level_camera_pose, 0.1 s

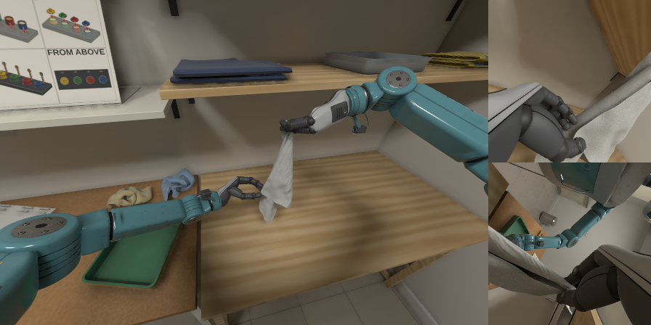R 105 181 387, -75 38 54, -58 0 -81, 0, tips 16 42 125, 22 50 125, 7 47 124. L 48 412 375, 99 9 -13, -13 0 -99, 23, tips 15 -29 124, 21 -66 125, 4 -67 125. Base. Head -12 38. Camera 631, 0 62 79, 100 0 0
R526545347425538554442500419000t500500500i500500500m500500500 L512603344599509487487500401023t500500500i500500500m500500500 B500500500 E500500

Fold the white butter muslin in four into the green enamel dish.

R526545347425538554442500419001t502531485i496479489m498492495 L515603343599509487487500401025t500502500i500499500m500499500 E499500
